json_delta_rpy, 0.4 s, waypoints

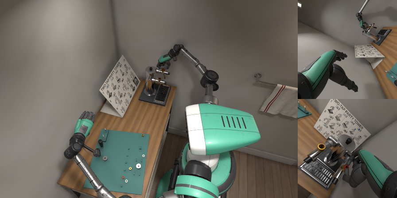R 409 -686 1023, -5 2 -100, 99 16 -4, 4, tips 18 33 107, 19 58 108, 6 45 64, -10 42 57, -22 41 52. L 642 30 1162, 42 -50 -76, 14 86 -49, 96, tips 15 12 123, 21 -106 124, 4 -106 125, -13 -107 122, -28 -104 102. Base. Camera 169 501 2084, 18 -62 -76, -95 -30 2

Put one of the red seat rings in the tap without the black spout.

{"right": {"position": {"x": 0.2, "y": -0.2, "z": -1.2}, "rotation": {"roll": 0.0, "pitch": 0.1, "yaw": 0.0}, "grip": 0.06, "thumb": {"thumb_x": 0.1, "thumb_y": -1.5, "thumb_z": -0.1}, "index": {"index_x": -0.1, "index_y": 1.6, "index_z": -0.1}, "middle": {"middle_x": 0.0, "middle_y": -0.7, "middle_z": -0.4}, "ring": {"ring_x": -0.5, "ring_y": -0.5, "ring_z": 0.4}, "little": {"little_x": 0.6, "little_y": -0.8, "little_z": 0.7}}, "left": {"position": {"x": 0.1, "y": -0.3, "z": -0.1}}}
